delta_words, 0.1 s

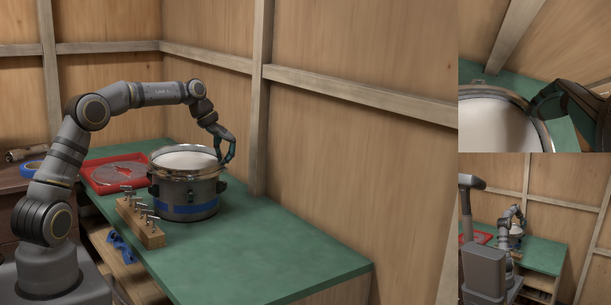R -10 452 1276, -10 99 1, 99 10 -14, 0, tips 12 35 105, 16 45 104, 5 44 106. Base. Camera 618, 1 32 95, 100 -2 0

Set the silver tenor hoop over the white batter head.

R right 1 down 3 tipleft 1t505534480i501485493m499483490 B500500500
